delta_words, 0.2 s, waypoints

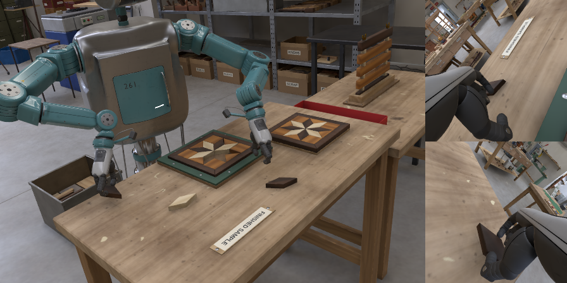R -401 644 1049, 0 100 0, -20 0 -98, 21, tips 17 21 107, 17 71 108, 7 44 67. L 85 634 1133, -4 100 -1, -36 -1 93, 30, tips 16 -16 107, 16 -79 108, 6 -43 74. Base. Camera 687, -5 43 90, 99 12 0

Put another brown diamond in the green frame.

R right 40 up 21 away 24 ccw 13 close 15t500504498i501493497m500500497 L right 34 down 1 near 52 ccw 6 tipright 2 open 1t500501500i500500500m500500500 B500500500
